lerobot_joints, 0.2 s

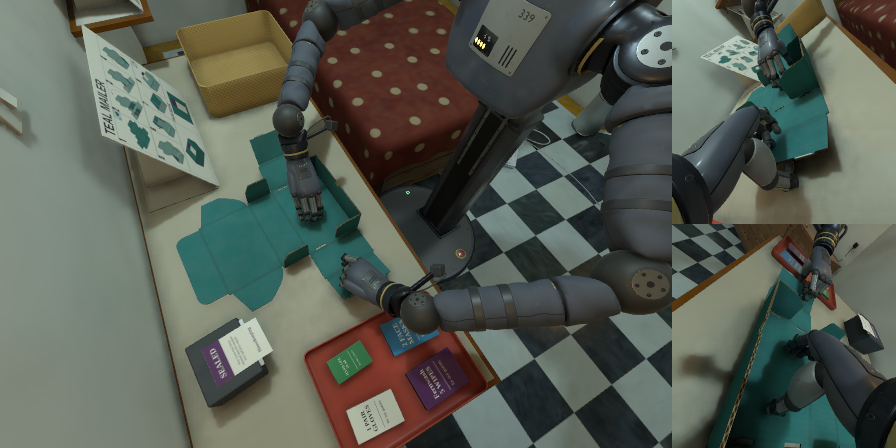R joints 53 34 -75 85 84 -49 -42, 518 -70 815, 2 1 -100, 18 98 1, 88, tips 11 -5 124, 20 97 125, 3 98 124, -12 99 122, -28 98 106. L joints 51 47 -79 77 127 -41 -82, 531 172 806, 7 -26 -96, -24 93 -27, 28, tips 16 -18 107, 16 -77 107, 6 -44 74, -10 -40 66, -21 -39 59. Torso joints 735. Camera 714 338 1513, -27 -39 -88, -85 52 3
{"right_j1.pos": 53.2, "right_j2.pos": 34.3, "right_j3.pos": -75.3, "right_j4.pos": 84.6, "right_j5.pos": 84.3, "right_j6.pos": -48.8, "right_j7.pos": -42.0, "right_grip.pos": 91, "right_thumb_x.pos": 11.1, "right_thumb_y.pos": -5.0, "right_thumb_z.pos": 123.7, "right_index_x.pos": 19.8, "right_index_y.pos": 97.1, "right_index_z.pos": 125.4, "right_middle_x.pos": 2.6, "right_middle_y.pos": 98.2, "right_middle_z.pos": 124.1, "right_ring_x.pos": -12.4, "right_ring_y.pos": 98.8, "right_ring_z.pos": 121.7, "right_little_x.pos": -27.8, "right_little_y.pos": 97.6, "right_little_z.pos": 105.8, "left_j1.pos": 51.4, "left_j2.pos": 47.3, "left_j3.pos": -78.7, "left_j4.pos": 76.5, "left_j5.pos": 126.9, "left_j6.pos": -40.9, "left_j7.pos": -82.2, "left_grip.pos": 29, "left_thumb_x.pos": 16.3, "left_thumb_y.pos": -17.5, "left_thumb_z.pos": 106.7, "left_index_x.pos": 16.2, "left_index_y.pos": -76.7, "left_index_z.pos": 107.2, "left_middle_x.pos": 6.2, "left_middle_y.pos": -43.6, "left_middle_z.pos": 74.2, "left_ring_x.pos": -9.7, "left_ring_y.pos": -40.0, "left_ring_z.pos": 66.3, "left_little_x.pos": -21.4, "left_little_y.pos": -39.2, "left_little_z.pos": 59.3, "t1.pos": 735.5}

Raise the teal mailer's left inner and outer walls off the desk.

{"right_j1.pos": 51.6, "right_j2.pos": 33.6, "right_j3.pos": -75.9, "right_j4.pos": 82.0, "right_j5.pos": 85.6, "right_j6.pos": -48.6, "right_j7.pos": -44.9, "right_grip.pos": 89, "right_thumb_x.pos": 15.0, "right_thumb_y.pos": -3.0, "right_thumb_z.pos": 124.2, "right_index_x.pos": 20.8, "right_index_y.pos": 97.5, "right_index_z.pos": 125.5, "right_middle_x.pos": 4.4, "right_middle_y.pos": 97.5, "right_middle_z.pos": 125.1, "right_ring_x.pos": -12.5, "right_ring_y.pos": 98.6, "right_ring_z.pos": 121.7, "right_little_x.pos": -28.1, "right_little_y.pos": 99.8, "right_little_z.pos": 105.1, "left_j1.pos": 52.6, "left_j2.pos": 47.0, "left_j3.pos": -78.8, "left_j4.pos": 78.3, "left_j5.pos": 126.0, "left_j6.pos": -40.5, "left_j7.pos": -79.4, "left_grip.pos": 30, "left_thumb_x.pos": 16.3, "left_thumb_y.pos": -16.5, "left_thumb_z.pos": 106.7, "left_index_x.pos": 16.2, "left_index_y.pos": -76.8, "left_index_z.pos": 107.3, "left_middle_x.pos": 6.2, "left_middle_y.pos": -43.8, "left_middle_z.pos": 73.5, "left_ring_x.pos": -9.7, "left_ring_y.pos": -40.2, "left_ring_z.pos": 66.0, "left_little_x.pos": -21.3, "left_little_y.pos": -39.3, "left_little_z.pos": 59.7, "t1.pos": 734.1}
